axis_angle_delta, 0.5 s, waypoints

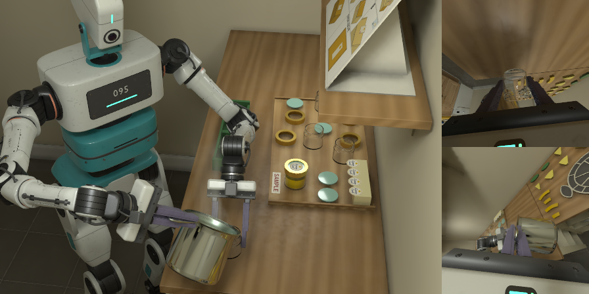R 639 -105 285, 18 81 -56, 15 -58 -80, 6. L 596 41 81, 52 -47 -71, 67 74 0, 66. Base. Camera 1497 -656 1290, -63 47 -61, 61 80 -1

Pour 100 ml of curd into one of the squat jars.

right position: -1.2 4.4 2.2; rotation: -0.96 -0.26 0.02 13.5; gripper: 0.0
left position: -0.1 0.0 0.1; rotation: -0.63 -0.77 -0.01 0.1; gripper: 5.8
base: 0.0 0.0 0.0
